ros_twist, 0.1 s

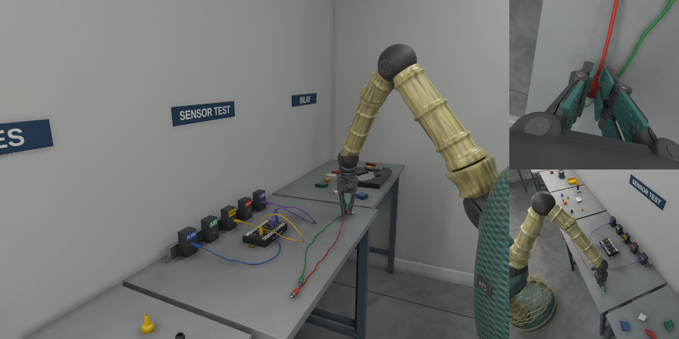R 411 -691 47, 0 0 -100, 94 -34 1, 13. Base. Camera 666 799 590, 9 -97 -23, -100 -9 -4

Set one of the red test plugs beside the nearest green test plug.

twist: {linear: {x: 0.004, y: -0.010, z: -0.076}, angular: {x: 0.00, y: 0.00, z: 0.00}}
gripper: {position: 0.000}
cmd_vel: {linear: {x: 0.000, y: 0.000}, angular: {z: 0.00}}
